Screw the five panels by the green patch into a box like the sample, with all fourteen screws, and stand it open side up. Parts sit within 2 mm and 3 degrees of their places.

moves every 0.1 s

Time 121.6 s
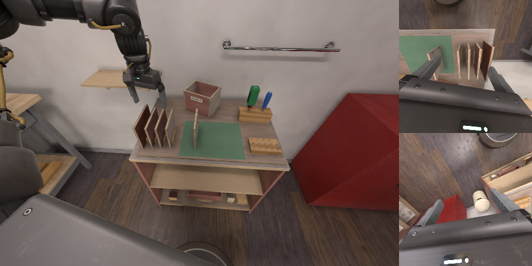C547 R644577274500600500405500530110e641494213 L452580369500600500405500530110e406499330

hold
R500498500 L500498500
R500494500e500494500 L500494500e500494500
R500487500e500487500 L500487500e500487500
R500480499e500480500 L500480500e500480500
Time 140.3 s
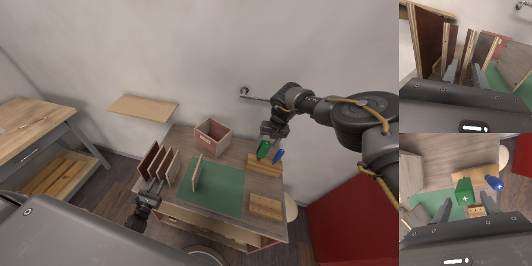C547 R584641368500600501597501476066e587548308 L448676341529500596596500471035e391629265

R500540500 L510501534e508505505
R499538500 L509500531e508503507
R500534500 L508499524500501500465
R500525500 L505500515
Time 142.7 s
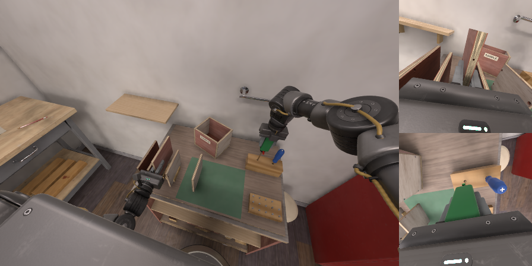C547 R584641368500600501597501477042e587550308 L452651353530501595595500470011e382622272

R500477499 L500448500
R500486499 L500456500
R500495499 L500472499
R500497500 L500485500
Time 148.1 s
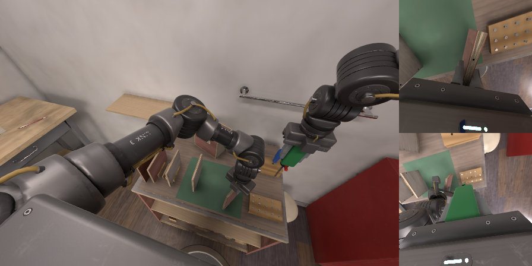C547 R575599320500600500596500471042e619509282 L541664319500600500568500427011e490566334

R499498499
hold
R499498499
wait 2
L500501499
L500502499
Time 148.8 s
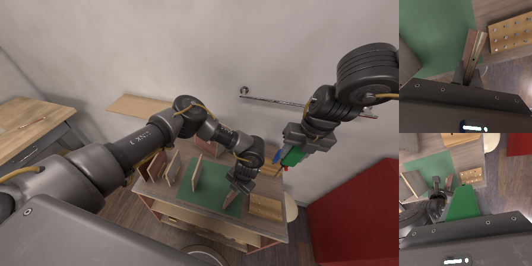C547 R575599320500600500596500471042e619509282 L541665319500600500568500427011e490566334

L500504500
L500505500
L500506500
L500505500
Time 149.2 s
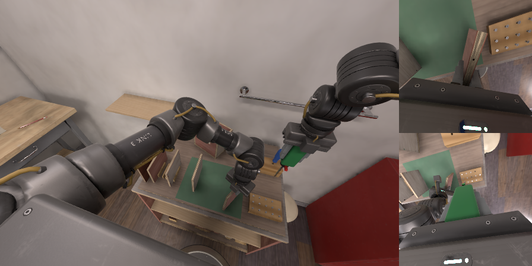C547 R575599320500600500596500471042e619509282 L542667319500600500568500427011e490568333

L499504500
L499503499500500501510
L499503499500500500504
hold
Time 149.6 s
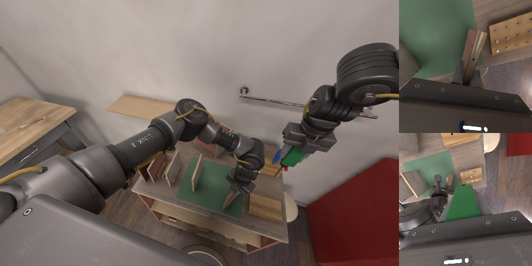C547 R575599320500600500596500471042e619509282 L542668319500600500568500427013e491568333

hold
L499500501500499500515
hold
L500499500500500500500
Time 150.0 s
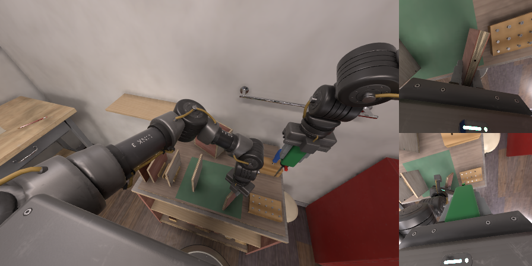C547 R575599320500600500596500471042e619509282 L542668319500600500569500427015e491569333

hold
hold
hold
hold
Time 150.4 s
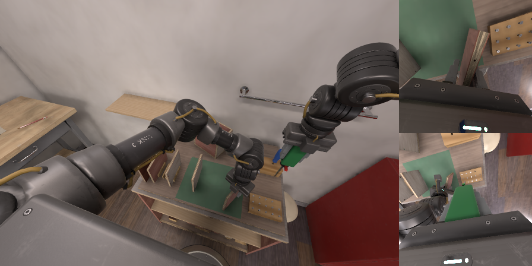C547 R575599320500600500596500471042e619509282 L542668319500600500568500427030e491569333

hold
hold
hold
L499497499
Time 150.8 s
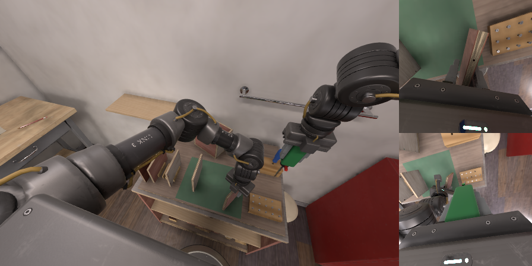C547 R575599320500600500596500471042e619509282 L542668319500600500568500427030e491569333

L499492499
L500482500
L500472500
L498462500e495471508
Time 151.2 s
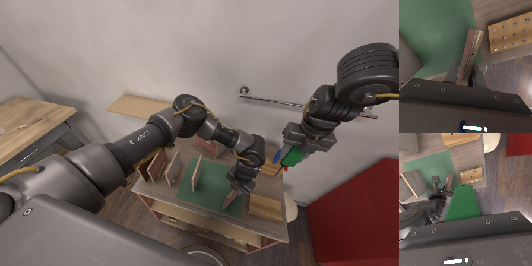C547 R575599320500600500596500471042e619509282 L542662319500600500568500427030e490564334

L494459499502502499505e493467509
L485464499505505497500
L475473500508507495500
L466483500510510492500
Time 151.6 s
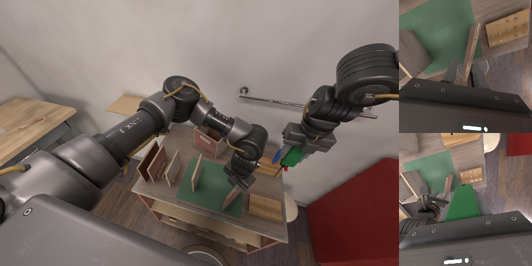C547 R575599320499600500596501471042e619509282 L536648319504600507564502423035e484553339

L462489500511511490500
L459494500512511489500
L459496500512511488500
L459500499511510487500
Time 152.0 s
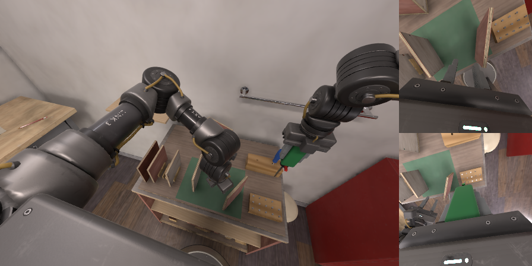C547 R575599320500600500596500471042e620509282 L520644319522595521552507415035e470551346

L459502499510509486500
L461504499509507486500
L463506499509505486500
L470506499507503488500
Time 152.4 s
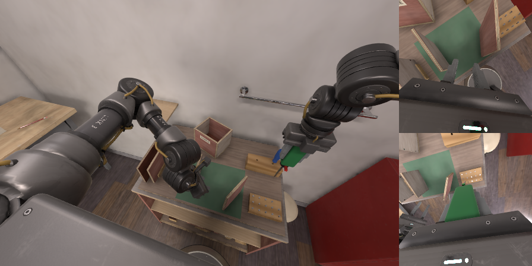C547 R575599320500600500596501471042e619509282 L505646319542586530545509411035e444563349

L477505500506501491500
L484504501504500493500
L487504499503500494500
L486503501503500494500e413559433
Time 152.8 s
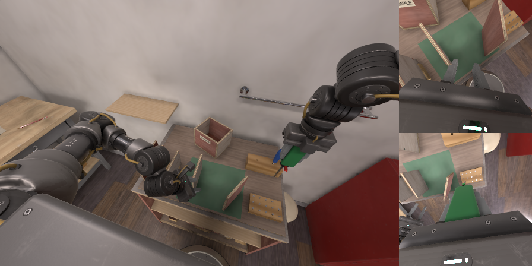C547 R575599320500600500596500471042e620509282 L497648319551579534545509411035e409587337

L485502501504500493500e423550424
L484503503505499493500e435542421
L482504505505498492500e448532423
L480505506506498491500e458521430
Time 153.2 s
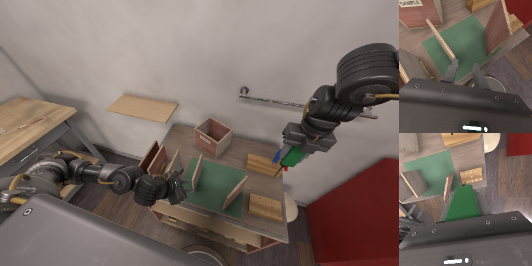C547 R575599320500600500596500471042e620509282 L490650319557573538547510412035e383603308

L480506506506497490500
L477509506507496489500
L470512508508493486500
L463516509509490485500
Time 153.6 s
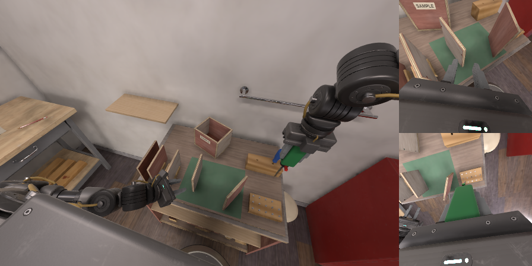C547 R575599320500600500596501471042e619509282 L479654321564561547553510416035e369604287

L461517510510488485500
L464517510510487486500
L465517511510486486500
L467517511510486487500
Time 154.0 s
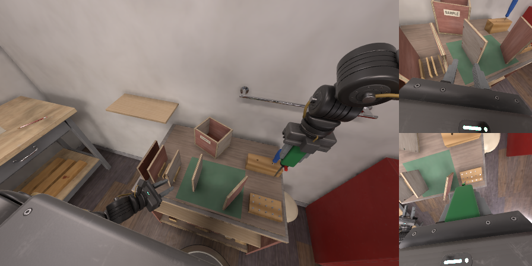C547 R575599320500600500596500471042e620509282 L464661326564541565568508428035e365604274

L468517512509485488500
L468517511509485489500
L468517512509484490500
L469517512510484491500
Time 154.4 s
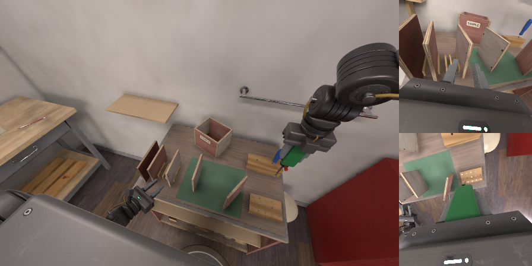C547 R575599320500600500596500471042e620509282 L451668330554522581583505444035e368611264

L470517513510484491500
L472516513509484492500
L473515513509485493500
L479512510507488495500
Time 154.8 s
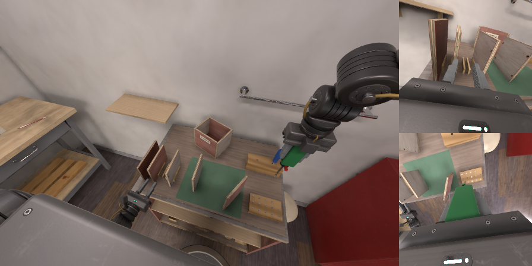C547 R575599320500600500596500471042e620509282 L439674336537506593593502463035e379621255

L486508506505492496500
L493504503502495498500
hold
hold
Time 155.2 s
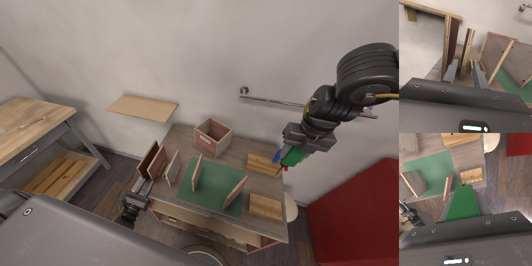C547 R575599320500600500596500471042e620509282 L435676337529500596596500471035e384625253

hold
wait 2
L499500501
hold
hold
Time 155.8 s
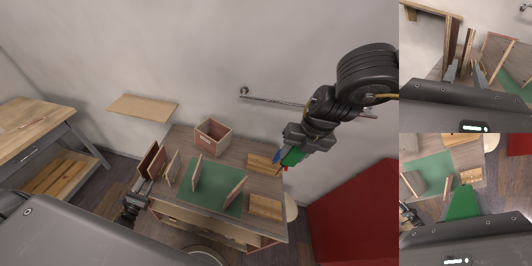C547 R575599320500600500596500471042e620509282 L435676338529500596596500471035e384625253

hold
L501500502
L503500507e502501508
L505499515
L507499524
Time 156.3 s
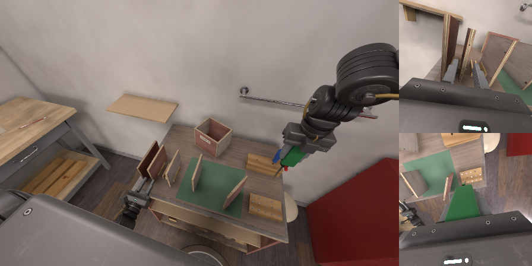C547 R575599320500600500596500471042e620509282 L436676341529500596596500471035e385626256

L509500530
L511500533
L509500529
L507499523500501500465
